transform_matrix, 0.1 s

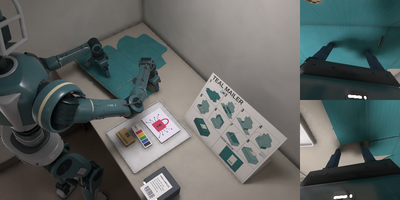R 584 -237 16, 16 -7 -99, 20 98 -4, 60. L 534 73 16, 9 -4 -100, 40 92 0, 100. Base. Camera -225 -775 1234, 48 33 -81, 55 -83 -2
right matrix: -0.967 0.203 0.157 0.584 0.194 0.979 -0.068 -0.237 -0.168 -0.036 -0.985 0.016; gripper: 0.060
left matrix: -0.913 0.399 0.089 0.534 0.397 0.917 -0.039 0.073 -0.098 0.000 -0.995 0.016; gripper: 0.100
base: 0.000 0.000 0.000

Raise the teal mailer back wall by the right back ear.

right matrix: -0.961 0.229 0.155 0.570 0.220 0.973 -0.073 -0.236 -0.167 -0.036 -0.985 0.015
left matrix: -0.911 0.403 0.087 0.533 0.401 0.915 -0.041 0.073 -0.097 -0.003 -0.995 0.007
